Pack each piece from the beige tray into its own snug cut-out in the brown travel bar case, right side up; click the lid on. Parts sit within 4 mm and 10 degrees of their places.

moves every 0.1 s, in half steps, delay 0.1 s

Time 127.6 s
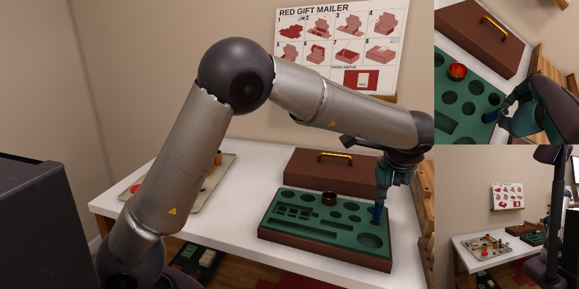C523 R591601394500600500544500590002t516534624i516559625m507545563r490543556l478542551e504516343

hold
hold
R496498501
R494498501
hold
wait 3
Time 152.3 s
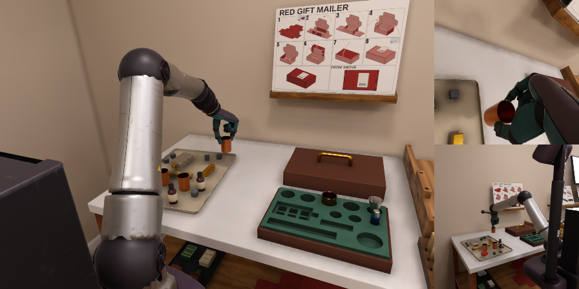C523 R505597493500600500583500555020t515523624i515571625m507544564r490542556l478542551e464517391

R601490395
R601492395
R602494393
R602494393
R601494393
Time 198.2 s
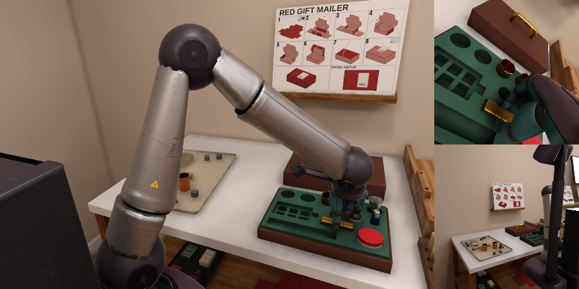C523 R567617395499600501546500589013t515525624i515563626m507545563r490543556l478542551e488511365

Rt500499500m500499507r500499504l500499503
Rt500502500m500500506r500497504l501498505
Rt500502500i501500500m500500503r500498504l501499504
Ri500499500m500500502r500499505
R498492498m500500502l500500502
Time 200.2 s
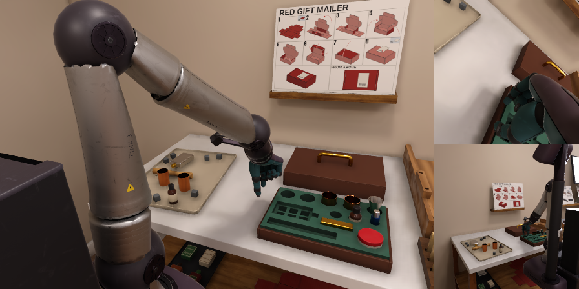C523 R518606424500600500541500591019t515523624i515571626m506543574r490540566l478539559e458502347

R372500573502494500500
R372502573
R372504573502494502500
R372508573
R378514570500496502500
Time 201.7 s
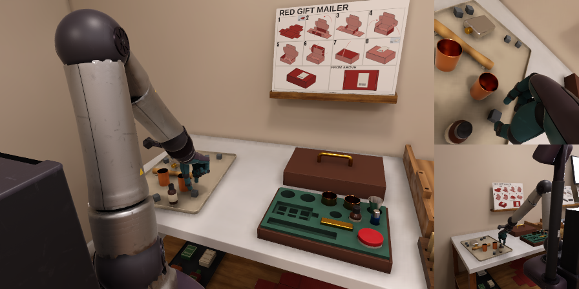C523 R472617450499600500535500594019t515523624i515571626m506543574r490540566l478539559e453504361

hold
hold
R502500498
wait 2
R502498498
hold
R502498498
hold
R502502498500498500500
R502510498
R502518498
R502524498
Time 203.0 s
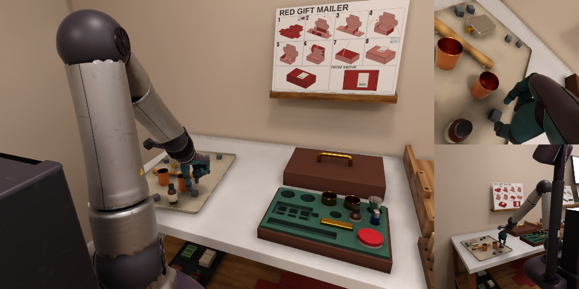C523 R472618450499600500534500594019t515523624i515571626m506543574r490540566l478539559e453504362

R502526498
R502524498
R502520498t500505500i500493500
R502512498
R502508498t500505500i500493500
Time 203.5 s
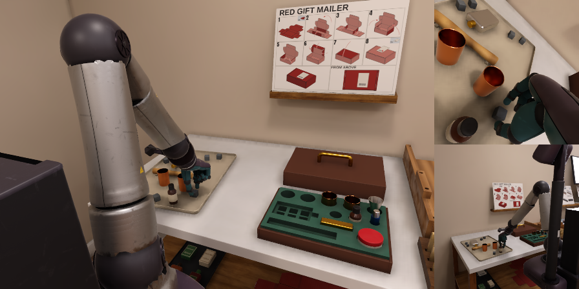C523 R473623450499600500534500594013t515526624i515567626m506543574r490540566l478539559e452505366

Rt500504500i501493500
Rt500504500i501493500
Rt500504500i501493499
Rt500502499i500495498
Rt501507498i501492497m500500498r500500499l501500499
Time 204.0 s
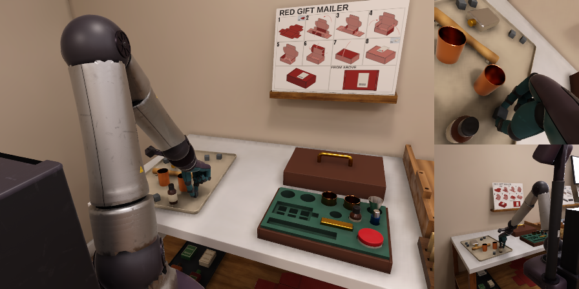C523 R473623450499600500534500594008t515529625i516560626m506543575r490540566l478539559e452506367

Rt501512496i502489496m500500497r500500497l501500497
Rt501513496m500500497
R500496498i502489497m500500497r500500497
R500484498t501512497i501488496m500500497r500500497l501500498
R502468498t501511497m500500497l501501498
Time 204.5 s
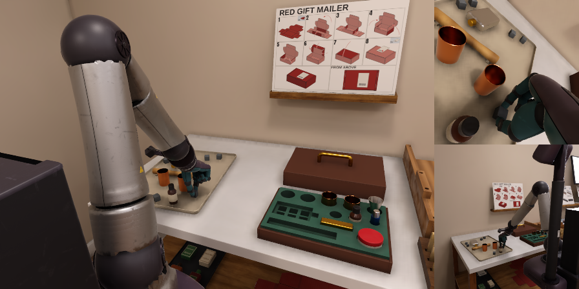C523 R472623450499600500534500594006t515530624i516560626m506544570r490540562l479539556e452506366

R509446494500510500500m500500497r500500497l500500498
R520430488500522500500m500500497l500500498
R539426480500534500500m500500497r500501497l500500498
R555432470500542500500
R572448463500548500500m500500497r500501498l500501498
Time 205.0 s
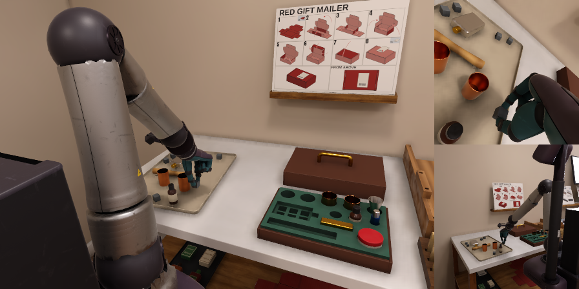C523 R477611448499600500548500588007t515530624i516560626m506544566r490541558l479540553e453503356

R579460459500550500500
R583472458500550500500
R587480457500550498500m500501498r500501499l500501499
R587486456500550498500
R589490455500550498500
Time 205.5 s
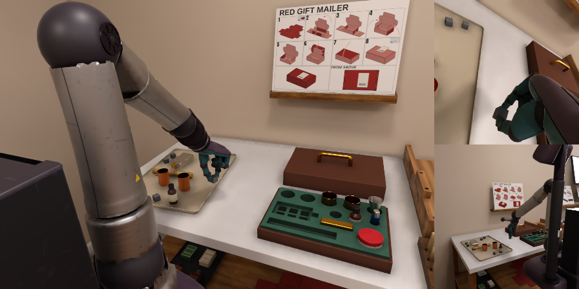C523 R493605440499600501575500567007t515530624i516560626m506545563r490542556l478541551e454503350

R589492455500550500500r499502499
R589494455500550500500
R589496455498550500500
R587496456498550500500
R589496455498550500500
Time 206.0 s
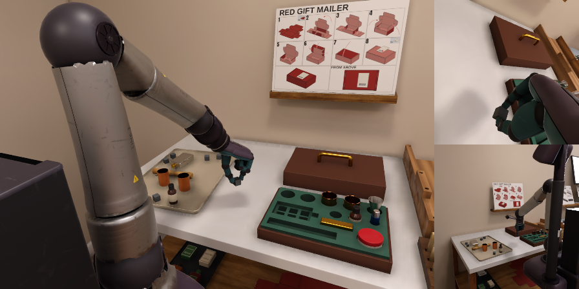C523 R511604431499600500593501537007t515530624i516560626m506545562r490543555l478542550e454503353

R587496456500550500500
R587496456500550500500
R587496456500550498500
R588496453500550498500
R589498455500550498500
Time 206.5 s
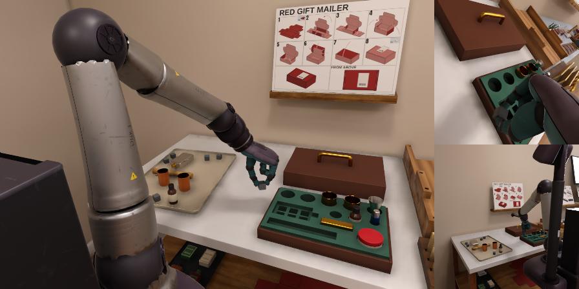C523 R528604423499600500600501504007t515530624i516560626m506545562r490543555l478542550e453504361

R588500453500550500500
R587504456500550500500
R585510456500550500500
R581518459500548500500
R566528466500540500500
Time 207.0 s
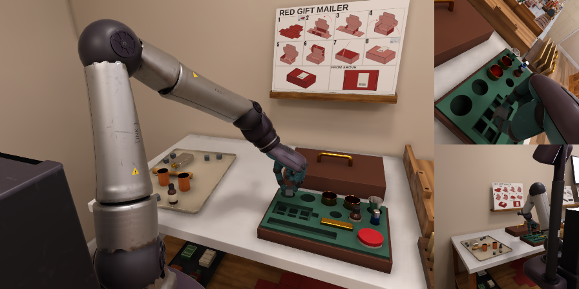C523 R546605414499600500595501469007t515530624i516560626m506545562r490543555l478542550e456508376

R550536473500532500500
R527534484
R512528489
R503516495
hold
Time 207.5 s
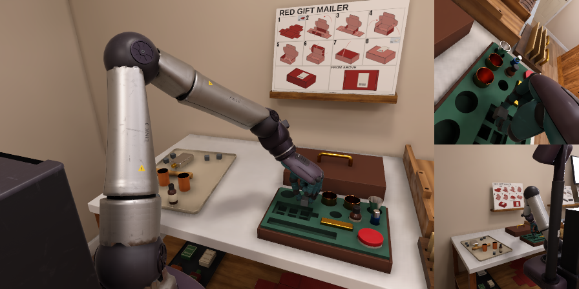C523 R552611411499600500590501456007t515530624i516560626m506545562r490543555l478542550e460513384

hold
hold
hold
R500508500496502493500
R500518500493504485500
R496526503490504480500
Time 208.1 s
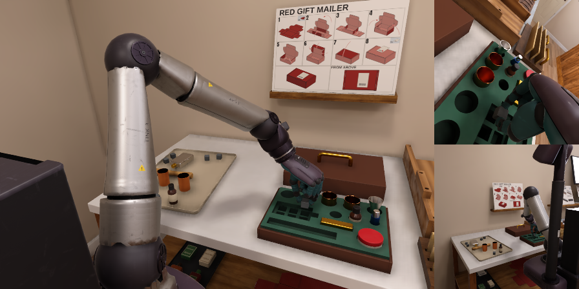C523 R552612411502600499589498455007t515530624i516560626m506545562r490543555l478542550e459514387

R495528503489502478500
R494524501492502483500
R496518499495500487500
R498514498
R498510498
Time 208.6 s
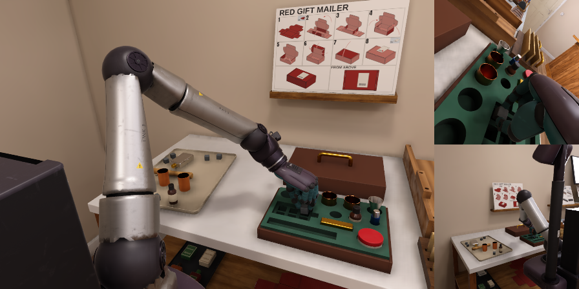C523 R552617412514599494588485455007t515530624i516560626m506545562r490543555l478542550e453519395

R498506500
hold
hold
R500500498
hold
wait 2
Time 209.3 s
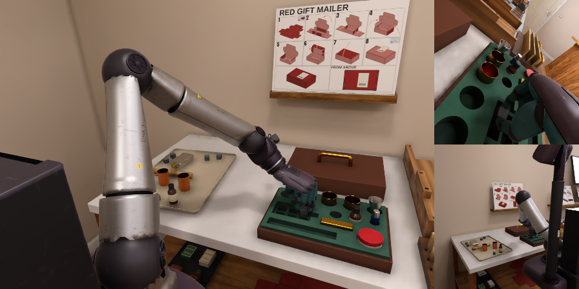C523 R552618412514599494588485455007t515530624i516560626m506545562r490543555l478542550e453520395

hold
R500500498
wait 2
R501500496504500509500
R505498495508500517500t501509498i501491497
R505496495508500517500t500503499i500497499
Rt500499500i500501500
Rt500497500i500503500
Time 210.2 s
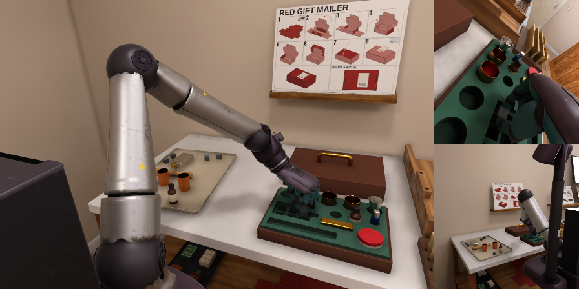C523 R552618412507600497589493455009t515529624i515561626m506545562r490543555l478542550e457517392

Rt500497500i499504500
hold
Rt500499500
Rt500502500
Rt500499500i499509500m500500502r500499501l500499501
R502496498i499510500m500497504r500499502l501497503
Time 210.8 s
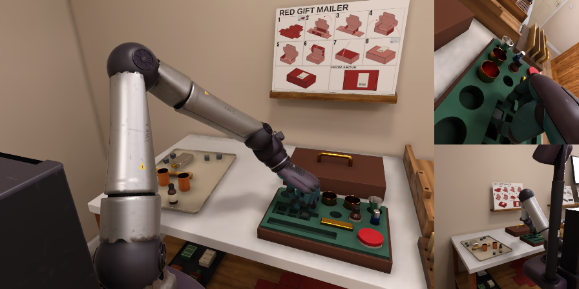C523 R552618412506600497589493455012t515527624i515563625m506545563r490543556l478541551e457517392

R502492498t500498500i499511500m500500505r500498506l500499504
Ri499510501m500498506r500499504l501499503
Ri500509501m500500507r500499507l501500505
Ri500499500m500500506
Ri500496500r500499504l500500504
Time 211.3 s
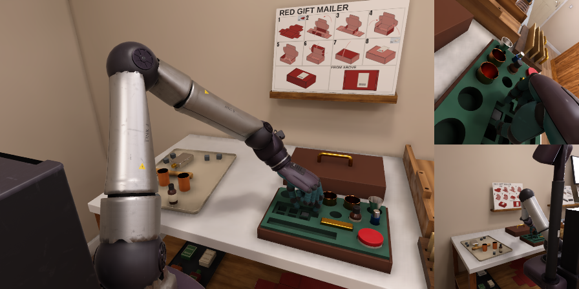C523 R552617412506600497589493455018t515525624i515574625m506543572r490541564l479539557e457517391

Ri500495500
Rr500500501
R500492498
R500480498502500502500
R495464505502494502500
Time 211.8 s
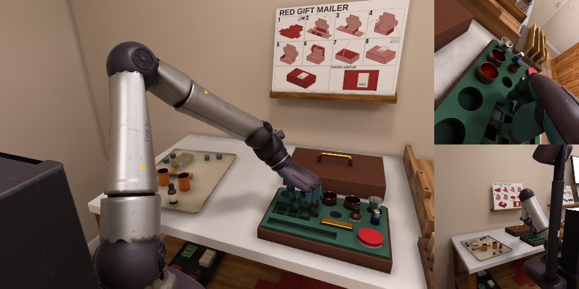C523 R552616412506600497589493455016t515525624i515570625m506543573r490540566l478539559e457516390

R490448519503484504500
R476444542501472504500t500498500i500501500
R463450569501462504500
R451464588501454504500m500500501
R445476599500452502500
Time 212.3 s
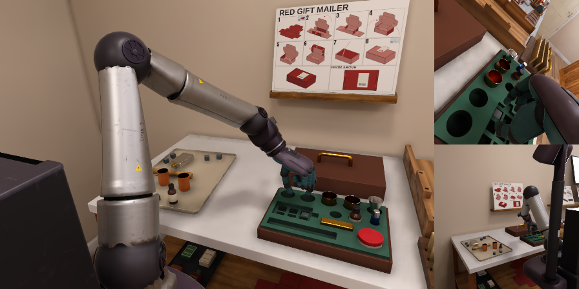C523 R547607421504600499596496472019t515523624i515571625m506543574r490540566l478539559e455511382

R442486604500450502500
R440492606500450502500
R441496608501450504500
R440498606501450504500
R441498608503450504500
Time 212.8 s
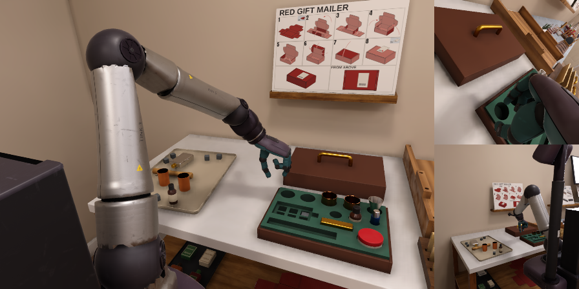C523 R535605443502600500600498506019t515523624i515571625m506543574r490540566l478539559e454511381

R440500606501450504500
R441500608501450504500
R441500608501450504500
R441500608500450502500
R440500606502450502500
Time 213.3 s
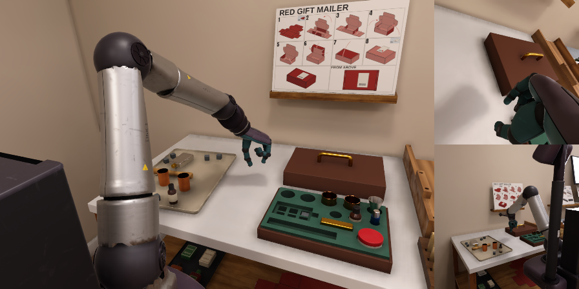C523 R523605465500600500592500540019t515523624i515571625m506543574r490540566l478539559e456513385

R440500606502450502500
R440500606502450502500
R442500606500450500500
R440500606502450500500
R441500608502450500500
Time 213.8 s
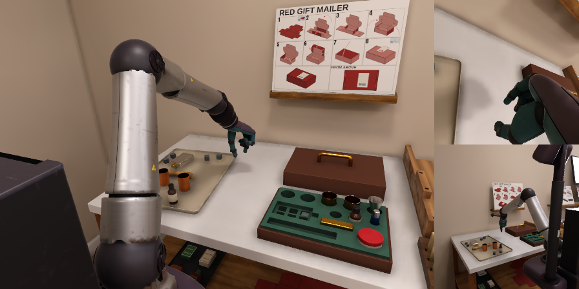C523 R511606486500600500573500569019t515523624i515571625m506543574r490540566l478539559e461517391

R440500606502450502500
R442504606502450502500
R442508606502450502500
R445518601502450500500
R448528594502452500500
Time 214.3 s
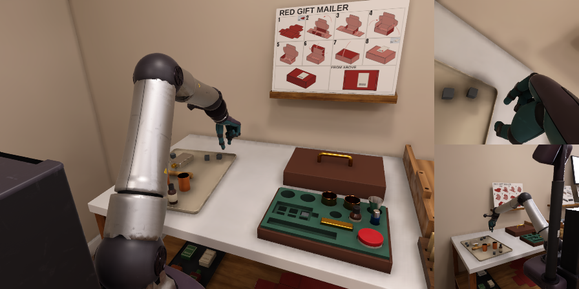C523 R499607508500600500545500589019t515523624i515571625m506543574r490540566l478539559e469525401

R459540576502460500500
R472548551502472502500
R485546526502484502500
R494536509
R498520502
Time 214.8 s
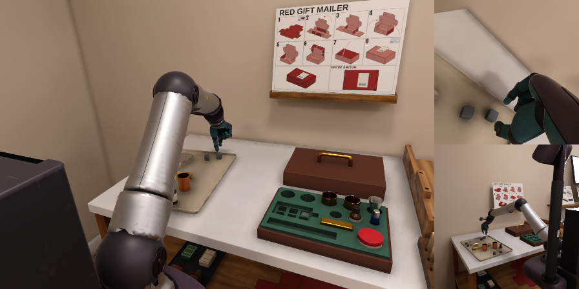C523 R493616519500600500527500596019t515523624i515571625m506543574r490540566l478539559e474535409

R502510498500498500500
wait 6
R502496498
hold
hold
R502504498500502500500
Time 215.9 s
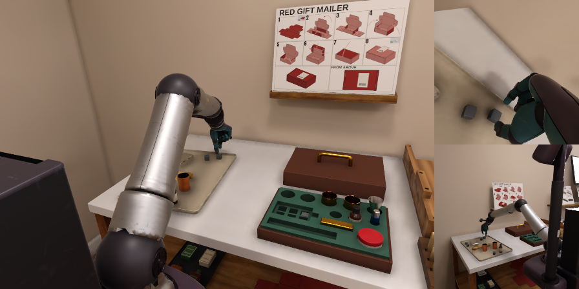C523 R493617519500600500526500597019t515523624i515571625m506543574r490540566l478539559e475535409

R502514498
R500522498
R499526496500502500500
R501524496
R501520496t500504500i500495500
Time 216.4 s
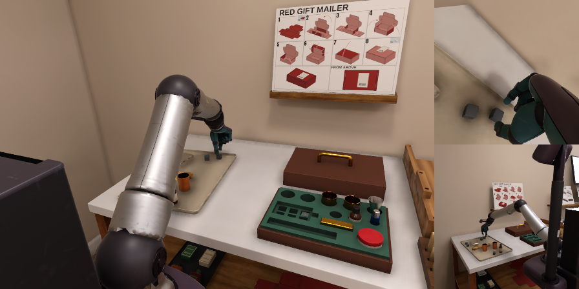C523 R493620519500600500527500596019t515523624i515571625m506543574r490540566l478539559e474536410

R502516498
R500510498t500504500i500495500
R500506498t500503500i500495500
Rt500503500i500495500
Rt500503500i500495500
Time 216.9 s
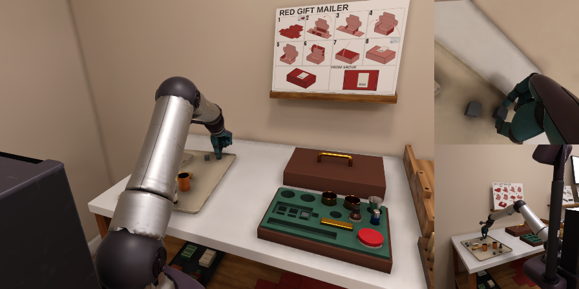C523 R493623519500600500527500596011t515528624i515564626m506543574r490540566l478539559e474537411

Rt500503500i500494500
Rt500499500i500499499
Rt501504499i501495498m500500499r500500499
Rt501509498i501492497m500500497r500500497l501500498
Rt501512497i501490497
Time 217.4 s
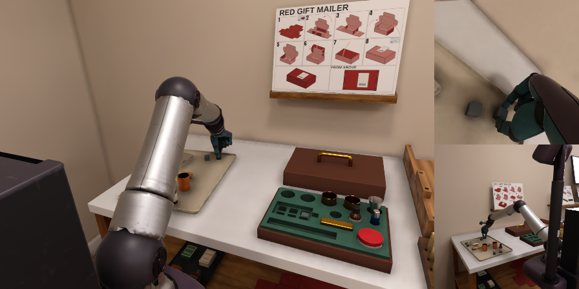C523 R493623519500600500527500596008t515529624i516560625m506543574r490540566l478539559e474537411

R502490498i502490497m500500497r500500497l501500497
R502478498t501511497m500500497r500500497
R503454493502504500500m500500497l501500498
R505430487502512500500i501489497m500500497r500500497l500500498
R514416470500522500500
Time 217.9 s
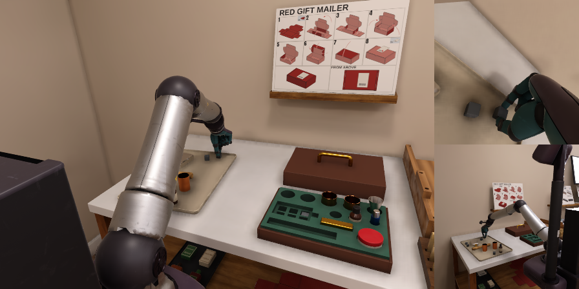C523 R493620519500600500528500596007t515530624i516560625m507544569r490540561l479539556e473535409

R526414446500534500500m500500497r500501497l500500498
R541424420500542500500
R548440398500548500500m500500497r500501498l500501498
R556458386500550500500
R559474380498550500500
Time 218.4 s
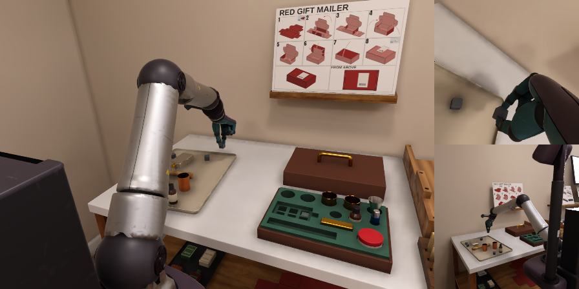C523 R499605506500600501551499586007t515530624i516560625m507544565r490541558l479540553e465522398

R560484377498550500500m500501498r500501499l500501499
R560490375498550500500
R560494375500552500500
R560496375500552500500r499501499l500501499
R560496375500552500500
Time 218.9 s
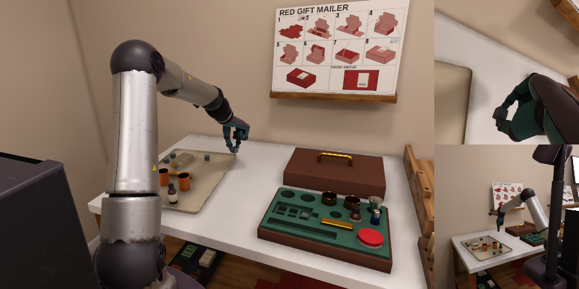C523 R511602482500600501577500563007t515530624i516560625m507545563r490542557l478541551e458514387

R560496375498550500500
R560496375498550500500e489478457
R560496375498550500500
R560494375498552500500
R560494377498552500500
